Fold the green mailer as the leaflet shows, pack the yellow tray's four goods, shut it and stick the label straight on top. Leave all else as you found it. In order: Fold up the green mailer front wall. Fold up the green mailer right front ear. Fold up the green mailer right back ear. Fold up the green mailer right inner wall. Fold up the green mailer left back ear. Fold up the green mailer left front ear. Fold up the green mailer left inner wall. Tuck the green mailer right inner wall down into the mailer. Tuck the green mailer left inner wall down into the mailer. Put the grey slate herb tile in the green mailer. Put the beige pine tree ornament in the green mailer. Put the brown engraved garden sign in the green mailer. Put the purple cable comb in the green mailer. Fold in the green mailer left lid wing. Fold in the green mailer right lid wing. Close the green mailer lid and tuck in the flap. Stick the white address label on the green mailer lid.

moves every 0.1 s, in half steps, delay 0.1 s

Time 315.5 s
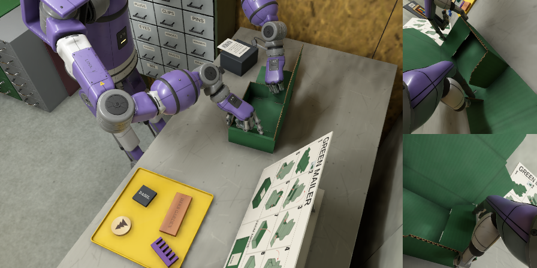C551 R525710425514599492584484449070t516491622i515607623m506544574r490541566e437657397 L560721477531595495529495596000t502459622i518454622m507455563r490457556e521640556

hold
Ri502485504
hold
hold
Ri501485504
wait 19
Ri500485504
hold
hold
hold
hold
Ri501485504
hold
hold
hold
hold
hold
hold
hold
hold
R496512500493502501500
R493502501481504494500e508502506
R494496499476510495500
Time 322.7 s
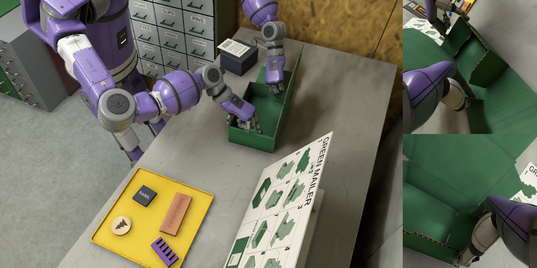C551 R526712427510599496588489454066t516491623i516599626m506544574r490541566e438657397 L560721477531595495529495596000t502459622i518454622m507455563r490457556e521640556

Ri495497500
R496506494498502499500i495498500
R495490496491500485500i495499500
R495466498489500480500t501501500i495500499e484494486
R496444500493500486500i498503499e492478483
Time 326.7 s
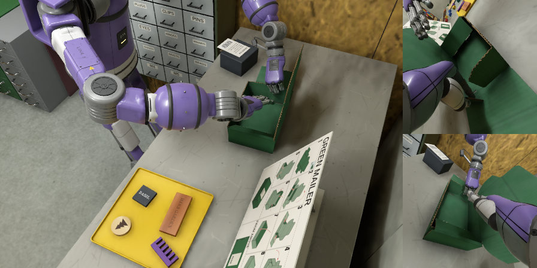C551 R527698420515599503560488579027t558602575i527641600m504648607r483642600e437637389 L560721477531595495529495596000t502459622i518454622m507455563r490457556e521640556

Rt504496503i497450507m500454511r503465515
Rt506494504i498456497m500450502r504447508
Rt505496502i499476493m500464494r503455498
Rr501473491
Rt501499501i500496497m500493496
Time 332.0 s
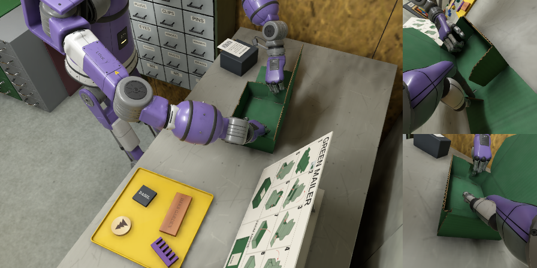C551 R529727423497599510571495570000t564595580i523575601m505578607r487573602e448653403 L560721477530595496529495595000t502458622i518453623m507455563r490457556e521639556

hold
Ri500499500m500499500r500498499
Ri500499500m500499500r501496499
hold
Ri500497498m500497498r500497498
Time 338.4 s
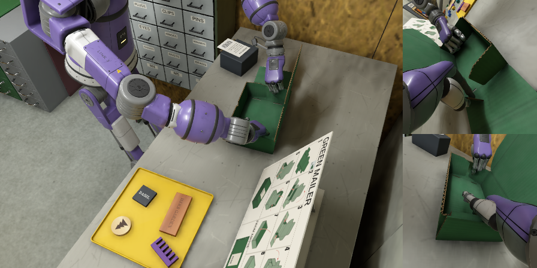C551 R530729424496600509571496570000t566595579i523550566m505555572r487559590e450654406 L560721477530595496530495595000t503458621i518453623m507455563r490457556e521640556

hold
hold
R503504497500500500500m500500499
hold
Rt499500500
hold
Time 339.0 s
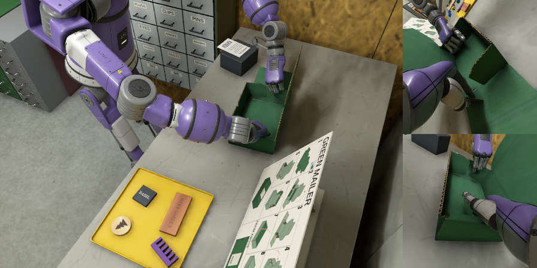C551 R530729424495600508571498570000t565595580i523550565m505555571r487558589e450653405 L560721477530595496530495595000t503458622i518453623m507455563r490457556e521639556

hold
Rm500500499
Lt516467484i506528480
R501502498500500500500
hold
R500502500
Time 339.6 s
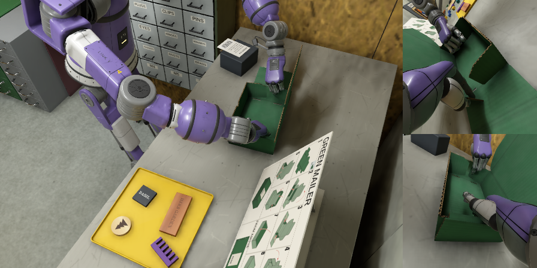C551 R530728424496600508571498570000t564595580i523550565m505554570r487558589e450653405 L560721477530595496530495595000t503458622i518453623m507455563r490457556e521639556

hold
hold
hold
R500500500500500500500
hold
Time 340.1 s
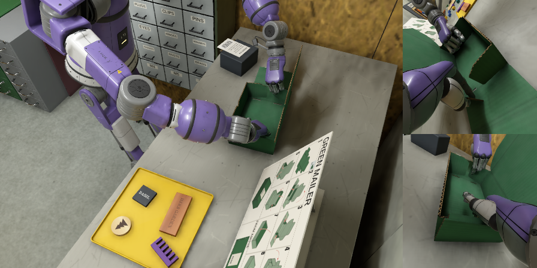C551 R531728424496600508571497570000t564595580i523550565m505554570r487558589e450653405 L560721477530595496530495595000t503458622i518453623m507455563r490457556e521639556

hold
Rt496502499
Rt494503499r500499499
R495518498503500499500t496502499i500500501m500499501r500497497
R486540496505500498500t501500500i500501507m500499506r501494494 L504504502
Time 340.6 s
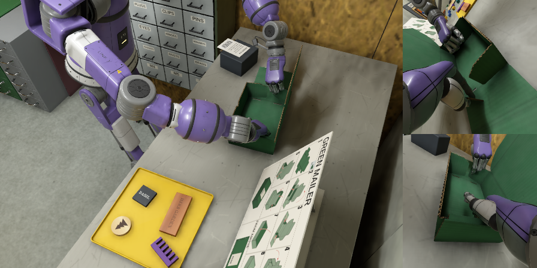C551 R531728424496600508571498570000t561597579i523550565m505554570r487558589e450653405 L560721477530595496530495595000t503458622i518453623m507455563r490457556e521639556

R485542495t504498501i500502511m500500511r501495494 L504502500
R484540493502498501500m500500508r501494490 L504502500
R484540491i500503509m500502509r501497494
Rt503498501i500504506m500502505r500497495 L504502500
Ri499504506m500503506r500499500
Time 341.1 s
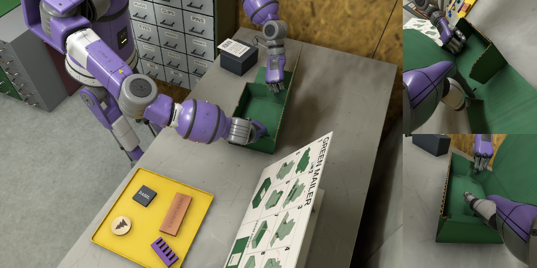C551 R530729425495599509571497571000t563596579i523552577m505554581r488553581e451654407 L560720477530595496530495595000t503458621i518453623m507455563r490457556e521639556

R486538487i499502502m500501502r500498500
Rt501499501i500502504m500502504r500500504
R485538489i500501502m500501502r500500503
R485540489i500503505m500503505r500502508
Rr501502507
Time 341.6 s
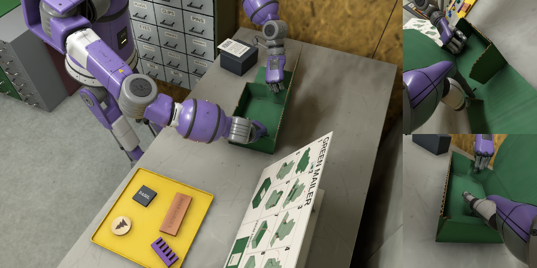C551 R530729424495600508571498571000t566595580i523556584m505557588r488553583e451654407 L560720477530595496530495595000t503458621i518453623m507455563r490457556e521639556

Rt499500501r501503506
Rr500501501
Rr500500498
Rt499500501
Rr500499498
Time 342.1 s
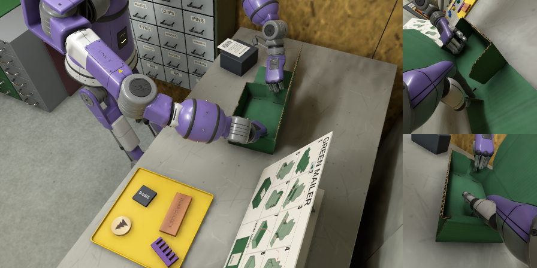C551 R530729424495600508571498570000t565595580i522558587m505559592r488556589e451654407 L560720477530595496530495595000t503458621i518453623m507455563r490457556e521639556

R486540492t499500501
hold
hold
Rt499500500i500496492m500495491r500496491
Ri500494490m500493488r500495489
Ri500494489m500493488r500499500
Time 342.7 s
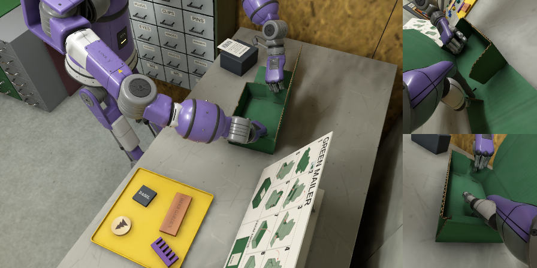C551 R530729424496600508571498570000t564596580i522556583m505556586r488553582e451654407 L560720477530595496530495595000t503458621i518453623m507455563r490457556e521639556

Ri500494489m500494488r500501505
Ri500497495m500497495r500499500
Ri500500499m500500499r500499499
Ri500500499m500500499
Rr500499497
Ri500500498m500500497r500498497
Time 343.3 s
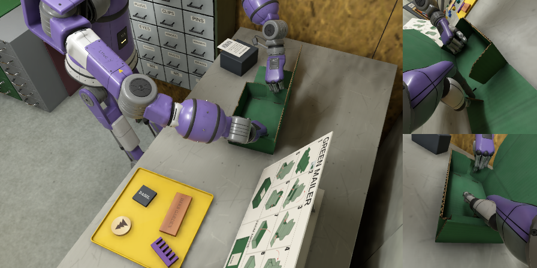C551 R530730424495600508571498570000t564596580i522550572m505550575r488553583e451654407 L560720477530595496530495595000t503458621i518453623m507455563r490457556e521639556

Ri500500497m500500497r500498496
R484540491i500500497m500500496 Lt515468485
R484544491i500500497m500500496r500498497
R484546491i500500497m500500496r500498497
Ri500500497m500500497
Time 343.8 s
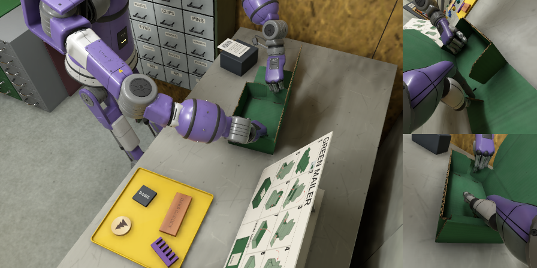C551 R531730425495600508571498570000t564596580i522550567m505550569r488552580e451654407 L560720477530595496530495595000t502458622i518453623m507455563r490457556e521639556

Ri500500497m500500497r500498497
Ri500500497m500500497r500499497
Ri500500497m500500497
Ri501501497m500501497r500499497
Rm500501497r500499497
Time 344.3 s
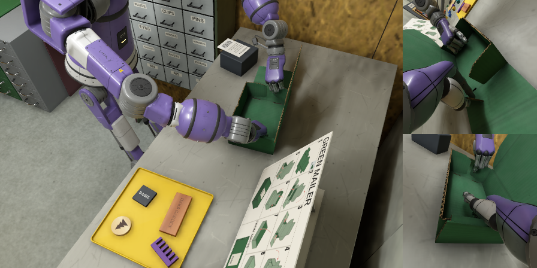C551 R531730425495600507571498570000t564596580i522550563m505550564r488552577e451654407 L560720477530595496530495595000t502458622i518453623m507455563r490457556e521639556

Ri500500497
R486544492510500493500m500500498
R487542494513500491500i500500499r500499498
R487542494513498491500i500500503m500500502r500498497
R488540497513498491500i500499507m500499508r500497498
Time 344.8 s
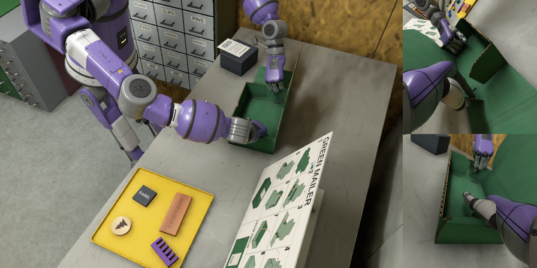C551 R531730425498600509571495570000t564596580i523549560m505549562r488552575e450655407 L560720477530595496530495595000t502458622i518453623m507455563r490457556e521639556

R488540497513498491500i500501510m500501511r500497498
R490540498513498491500i500503511m500504512r500498500
R489538499513498491500m500503508r500498501
R489538499513500491500i500504506m500503507r500500503
R491538500513500491500m500502504r500500503
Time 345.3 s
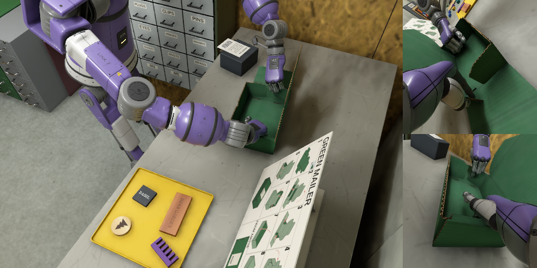C551 R532729426503599514570488570000t564596580i523550574m505551577r488549574e449657407 L560720477530595496530495595000t502458622i518453623m507455563r490457556e521639556

R491538500513498491500i500503504m500503505r500502505
R492538503513498491500r500502503
R492536503514498489500i500502504m500503504r500503503 Lt516469485i506529479
R491536505514498489500r500502502
R491536505513498491500i500501504m500502504r500502504
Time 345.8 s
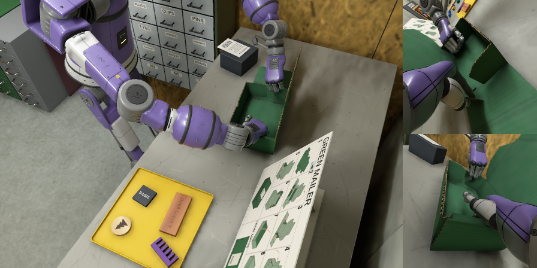C551 R533728427508598520569480569000t564596580i523554580m505555584r488551579e448659407 L560720477530595496530495595000t503458622i518453623m507455563r490457556e521639556

R493536506513498491500i500501503r500501503
hold
R491538505510498493500
hold
hold
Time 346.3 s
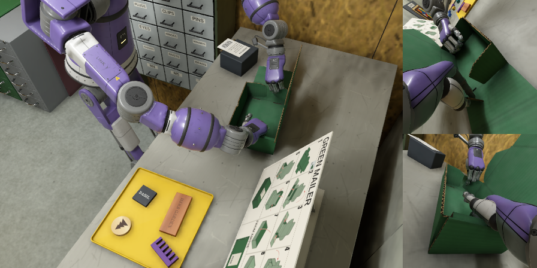C551 R534728428512596525568474568000t564596580i523556584m505557588r488553583e448660408 L560720477530595496530495595000t503458622i518453623m507455563r490457556e521639556

R490542502
R489544504
R491546505
R491548505
hold
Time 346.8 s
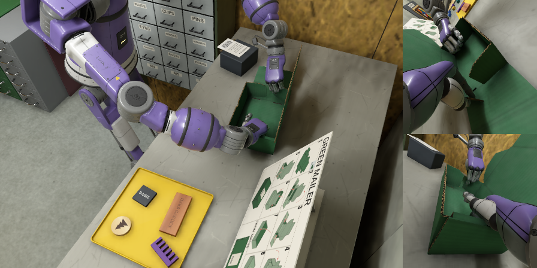C551 R534728428513596525568473568000t564596580i523556584m505557588r488553583e448661409 L560720477530595496530495595000t503458622i518453623m507455563r490457556e521639556

Rm501500500
hold
hold
R505504498500500500500 L505504498500500500500
hold
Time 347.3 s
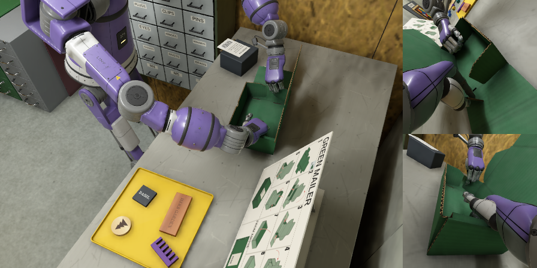C551 R534728428513596524568474568000t565596580i523556584m505557588r488553583e448661409 L560720477530595496530495595000t503458622i518453623m507455563r490457556e521639556

hold
R497506503 L503500499
hold
R495506502t500501500i500501502m500501502r500501502 L500508500
R495504502 L500516500
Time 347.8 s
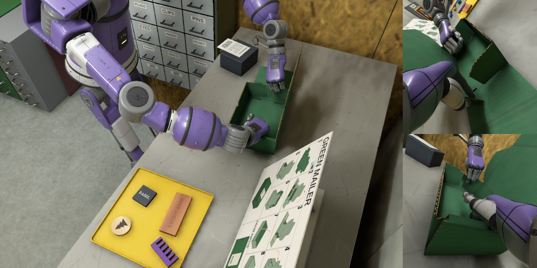C551 R535727428512596523568475568000t564595580i523556584m505557588r488553583e448660408 L561720477530595495530496595000t503458622i518454623m507455563r490457556e521639557

R495502502i500502503m500502504r500503505 L500518500
R496500500r499503504 L500518500
R496498500t495503499i500503503m500503504r499504506 L499520502
R498496499t501499500
R498496499t501499500i500503504m499503504r499504505
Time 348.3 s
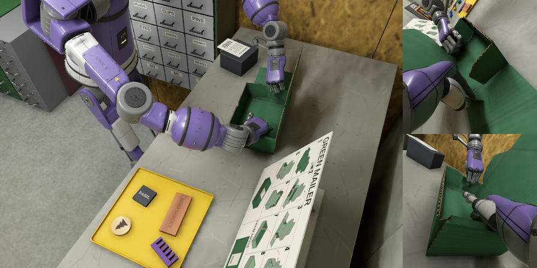C551 R534726428513596524568474568000t563597580i523558588m505559593r487557589e447660407 L561721477530595494530497595000t503458622i518454622m507455563r490457556e520640556

R500496500
R500496500i500503504m500503504r501502502
R500496500r501500500
R498496499i500503503m500504503r501501501
R498496499m500503502
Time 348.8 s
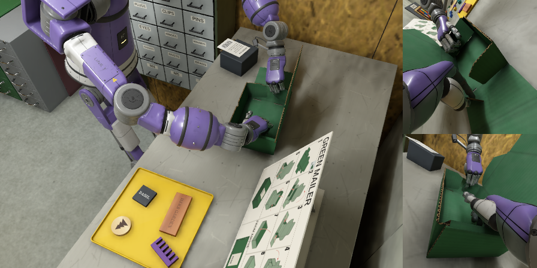C551 R534724428513596524568474568000t564596580i523563593m505564598r487561594e446659405 L561721477530595494530497595000t503458622i518454622m507455563r490457556e520641556

R500496500i500503503m500504503r500503503
R498496499
R496496500i500504503m500504504r500504503
R494496499
R488498501501502498500i500504503m500505503r500504503
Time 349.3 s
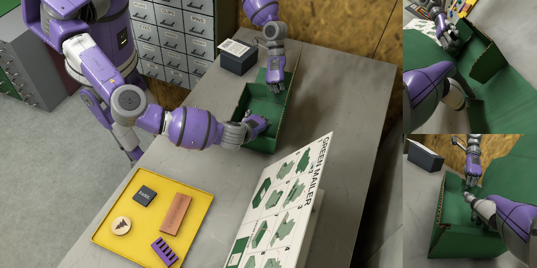C551 R533722428513596524568474568000t564596580i523567597m505569603r487564598e444659403 L561721477530595494529497595000t503458622i518454622m507455563r490457556e520641556

R479498503501504494500i500503502
R468500503500504491500i500504503m500505503r500505503
R466498502500504491500i500503502r500503502e450500466
R465500504502504492500i500505502m500505503r500505503e451498469
R464500506502506492500
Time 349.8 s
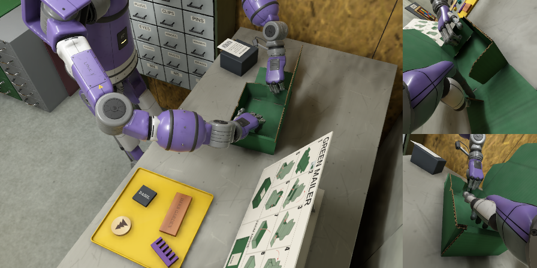C551 R527721429519595523569470566000t564596580i523573602m505576607r487571602e434659396 L561721477530595494529497596000t503458622i518454622m507455563r490457556e520641556

R463500505500504491500i500505502m500505502r499505502
R465498504500504491500 Lt516466482i505526482
R468502503502504492500i500504502m500504502r500504502
R475508502501504494500m500503501
R484518501500502496500
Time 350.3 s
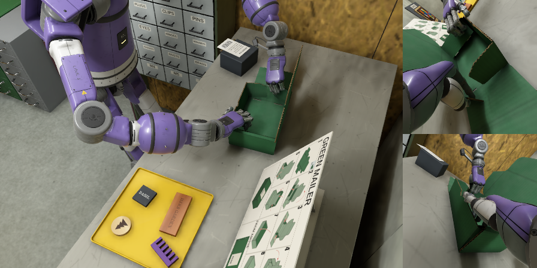C551 R517721430528593522569465563000t564596580i523579604m505582611r487577605e422659390 L561721477530595494529497596000t503458622i518454622m507455563r490457556e520641556

R494528499
R500528500
Rr499499499
hold
hold
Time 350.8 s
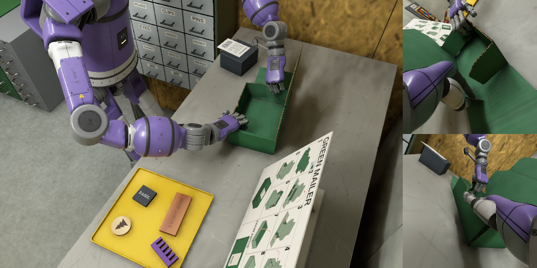C551 R515725430530593522569463563000t564596580i523581605m505584611r487579606e419663391 L561721477530595494529497596000t503458621i518454622m507455563r490457556e520641556

R509502495499502502500
R517502492497502501500r500498500
R519502491497502501500
R519504491497502501500
R517506492
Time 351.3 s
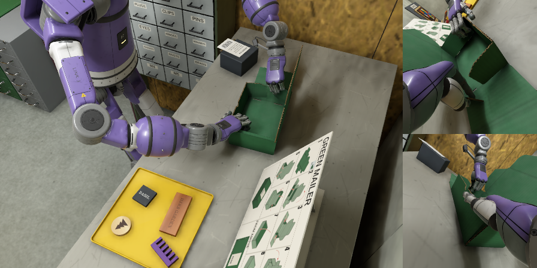C551 R518725429530593520569464563000t564596580i523581605m505584611r487579606e421662392 L561721477530595494529497596000t503458621i518454622m507455563r490457556e520641556

R516506494
hold
hold
hold
Rt497501500
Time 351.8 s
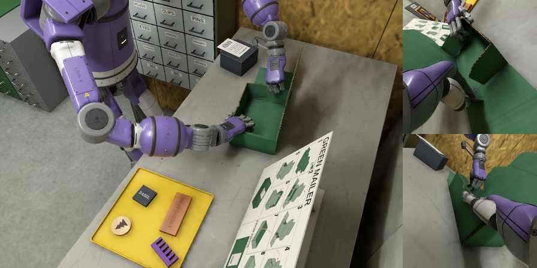C551 R520726428530593520569465563000t566595580i523581605m505584611r487578606e423663393 L561721477530595494529497596000t503458621i518454622m507455563r490457556e520641556

hold
Rt497501500
Rt497501500
R503502497
R504502495501506503500
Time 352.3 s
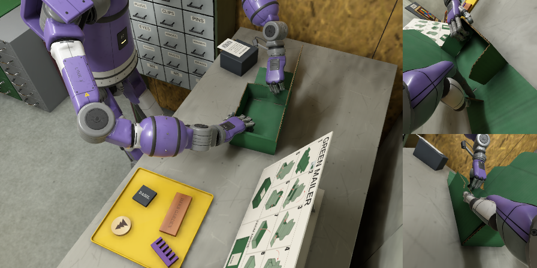C551 R520726428530593520570465563000t565595579i523581605m505584611r487578606e423663393 L561721477530595494529497596000t503458621i518454622m507455563r490457556e520641556

R502504495502516501500r501500500
R501508494500516500500
R502512496t497501501e501494498
R503514497
R503514499r499499500
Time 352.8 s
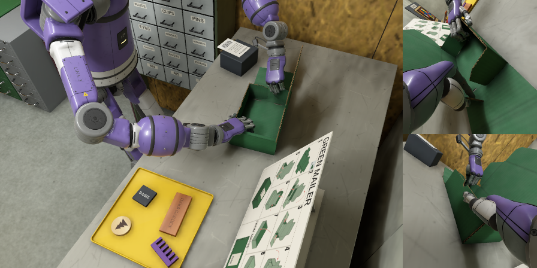C551 R520727427531594517574465557000t564596579i523581605m505584611r488579606e422662392 L561721477530595494529497596000t503458621i518454622m507455563r490457556e520641556

R503516499t497501501
R503512499
hold
hold
Rt498501500i500491495m500490495
